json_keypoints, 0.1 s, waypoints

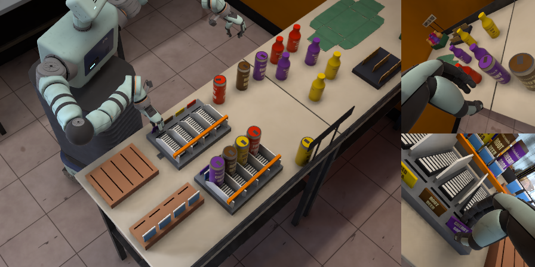R 457 -111 51, -3 0 -100, 97 -24 -3, 16, tips 13 25 104, 19 54 105, 5 54 104. L 551 341 213, 0 0 -100, -83 -56 0, 23, tips 13 -22 104, 20 -57 105, 5 -57 105. Base. Camera 1129 -915 1511, -29 49 -82, 86 51 0
{"right": {"points": [460.0, -111.6, 170.9, 439.0, -106.8, 51.4, 474.1, -115.5, 50.4], "thumb": [12.8, 25.0, 104.0], "index": [19.4, 54.1, 105.0], "middle": [5.0, 53.5, 104.4]}, "left": {"points": [550.5, 341.0, 333.2, 533.3, 329.2, 213.1, 568.7, 353.1, 213.3], "thumb": [12.6, -21.7, 104.4], "index": [20.3, -57.2, 105.3], "middle": [5.3, -57.0, 105.5]}, "base": [0.0, 0.0, 0.000]}

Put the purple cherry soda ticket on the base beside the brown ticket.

{"right": {"points": [466.8, -93.3, 169.5, 439.2, -101.9, 51.5, 475.7, -112.6, 49.9], "thumb": [12.7, 24.7, 104.1], "index": [19.5, 54.0, 104.9], "middle": [5.7, 54.8, 104.9]}, "left": {"points": [550.5, 341.4, 333.2, 533.4, 329.6, 213.1, 568.8, 353.5, 213.3], "thumb": [12.2, -20.9, 103.9], "index": [20.3, -57.1, 105.3], "middle": [4.6, -57.3, 105.2]}, "base": [0.0, -0.2, 0.001]}
